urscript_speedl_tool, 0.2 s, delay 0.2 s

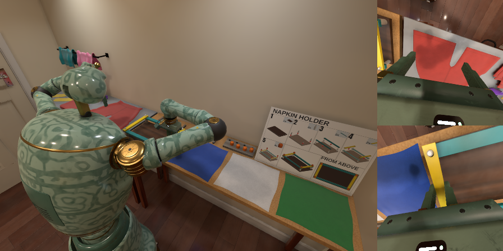R -97 612 749, 0 100 1, -85 0 53, 21. L -574 497 980, 0 100 0, -88 0 47, 110. Base. Camera 687, 0 57 82, 100 0 0

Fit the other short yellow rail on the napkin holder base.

speedl(in_tool([0.000, -0.003, -0.006, 0.00, -0.01, -0.04]), a=5) # right
rq_move(167) # right
speedl(in_tool([0.000, 0.000, 0.000, 0.00, 0.00, 0.00]), a=5) # left
rq_move(0) # left
set_base([0.000, 0.000, 0.00])
